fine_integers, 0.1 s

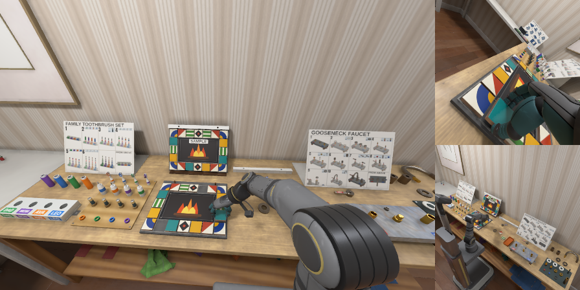R 371 175 36, 0 1 -100, 1 100 1, 39, tips 13 13 105, 18 64 106, 3 65 105. Base. Camera 28 165 615, 83 6 -55, 7 -100 0
37110,17502,3644,182,31407,174,3907,1274,1263,10454,1773,6381,10550,323,6479,10512,0,0,0

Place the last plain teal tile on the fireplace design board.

37082,17554,2809,195,31408,152,2402,1376,2943,10160,1727,5152,10335,338,6011,10407,0,6,0
